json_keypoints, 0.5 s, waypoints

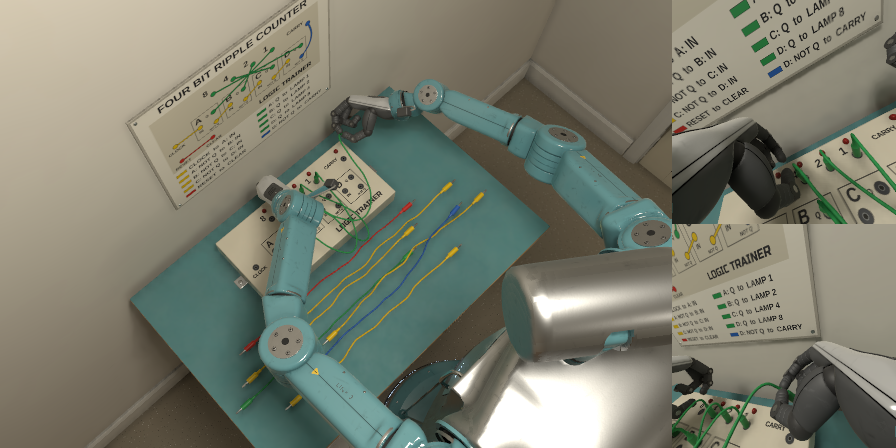R 669 -152 130, 0 82 -58, 100 0 0, 0, tips 18 38 106, 20 53 107, 6 44 63. L 654 32 95, 4 -20 -98, -99 -15 -1, 4, tips 18 -33 106, 18 -61 108, 7 -43 73. Base. Camera 151 345 1387, 27 -26 -93, -69 -73 0
{"right": {"points": [669.0, -250.1, 199.1, 659.2, -151.9, 130.0, 679.2, -152.0, 130.0], "thumb": [17.7, 38.1, 105.6], "index": [19.6, 53.1, 107.5], "middle": [6.3, 44.5, 62.6]}, "left": {"points": [649.4, 55.6, 212.5, 642.3, 30.2, 94.8, 666.0, 33.8, 95.0], "thumb": [17.5, -33.1, 106.5], "index": [18.2, -61.0, 107.8], "middle": [6.5, -43.1, 72.7]}, "base": [0.0, 0.0, 0.000]}

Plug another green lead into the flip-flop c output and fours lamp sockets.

{"right": {"points": [628.3, -172.1, 224.4, 617.8, -69.9, 161.5, 637.8, -69.8, 161.5], "thumb": [18.5, 43.0, 103.1], "index": [19.8, 48.9, 104.2], "middle": [6.3, 44.5, 62.5]}, "left": {"points": [656.1, 140.6, 231.1, 638.8, 93.5, 121.4, 663.1, 92.0, 120.9], "thumb": [17.6, -33.2, 106.3], "index": [18.2, -60.7, 107.6], "middle": [6.5, -43.1, 73.5]}, "base": [-0.1, 0.1, 0.000]}
